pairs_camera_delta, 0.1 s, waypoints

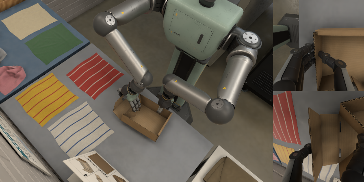R -73 37 1259, -35 29 89, 72 69 6, 96, tips 0 -12 144, 23 100 130, 0 102 129, -23 102 129. L 148 109 1295, -10 54 84, -61 63 -48, 0, tips 0 7 143, 23 -10 146, 0 -7 146, -23 -6 145. Base. Camera 1202, 8 -50 -86

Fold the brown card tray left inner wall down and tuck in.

R: position x=-3 y=+6 z=+6 rotation rx=-0.3 ry=+0.6 rz=-0.4 grip=-4 thumb thumb_x=+0 thumb_y=+4 thumb_z=-1 index index_x=+0 index_y=+2 index_z=-2 middle middle_x=+0 middle_y=+0 middle_z=-1 ring ring_x=+0 ring_y=+0 ring_z=-1 | L: position x=-2 y=+2 z=+4 rotation rx=+0.4 ry=+0.3 rz=+0.1 thumb thumb_x=+0 thumb_y=-20 thumb_z=-10 index index_x=+0 index_y=+18 index_z=-8 middle middle_x=+0 middle_y=+15 middle_z=-7 ring ring_x=+0 ring_y=+10 ring_z=-5 | base forward=+0 left=+0 turn_left=+0.0
